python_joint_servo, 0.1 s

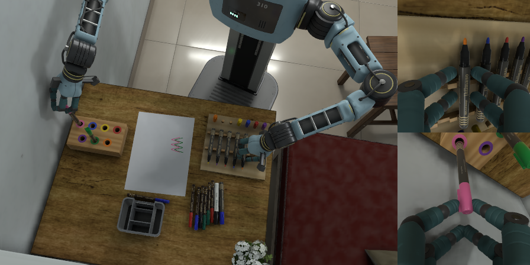R joints 109 48 -109 71 76 -68 -27, 675 -397 199, 51 -26 -82, 57 82 9, 10, tips 19 -11 129, 19 15 131, -19 5 127, -19 -4 128. L joints 95 58 -110 104 -80 55 -32, 489 184 30, 11 -35 -93, 27 -89 37, 17, tips 19 17 131, 19 -16 131, -19 -16 131, -19 16 131. Torso joints 576. Base. Camera 957 171 1235, -36 -13 -93, -44 90 4
right.servo_j([1.906, 0.835, -1.899, 1.236, 1.323, -1.181, -0.472])
right.gripper.move(0.010)
right.move_thumb(0.019, -0.011, 0.129)
right.move_index(0.019, 0.015, 0.131)
right.move_middle(-0.019, 0.005, 0.127)
right.move_ring(-0.019, -0.004, 0.128)
left.servo_j([1.657, 1.007, -1.918, 1.816, -1.390, 0.959, -0.557])
left.gripper.move(0.017)
left.move_thumb(0.019, 0.017, 0.131)
left.move_index(0.019, -0.016, 0.131)
left.move_middle(-0.019, -0.016, 0.131)
left.move_ring(-0.019, 0.016, 0.131)
torso.move(0.576)
base.move(0.000, 0.000, 0.000)

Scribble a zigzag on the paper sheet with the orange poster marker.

right.servo_j([1.910, 0.841, -1.899, 1.251, 1.319, -1.185, -0.463])
right.gripper.move(0.000)
right.move_thumb(0.019, 0.024, 0.102)
right.move_index(0.020, -0.037, 0.071)
right.move_middle(-0.019, -0.036, 0.081)
right.move_ring(-0.019, 0.037, 0.080)
left.move_thumb(0.019, 0.016, 0.131)
left.move_index(0.019, -0.017, 0.131)
left.move_ring(-0.019, 0.017, 0.131)
